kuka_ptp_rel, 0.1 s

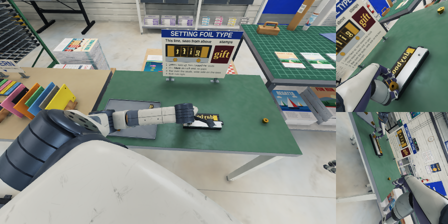R joints -5 55 15 124 75 -67 -47, 469 -340 209, 41 -12 -91, 48 87 10, 96, tips 15 -12 123, 21 106 124, 4 106 125, -13 107 122, -28 104 102. L joints 21 38 -47 119 8 -88 64, 477 179 52, -1 1 -100, -98 -21 0, 18, tips 16 -30 124, 24 -63 125, 6 -63 126, -10 -40 60, -21 -40 54. Torso joints 797. Base. Head 37 54. Camera 108 44 649, 47 36 -81, 60 -80 0

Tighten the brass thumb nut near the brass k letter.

R: PTP_REL {A1 -0.10, A2 -0.02, A3 0.12, A4 0.02, A5 0.04, A6 0.00, A7 -0.05}
L: PTP_REL {A1 1.75, A2 3.59, A3 -1.17, A4 -1.04, A5 7.81, A6 8.05, A7 -10.42}
L: GRIP(3.5)
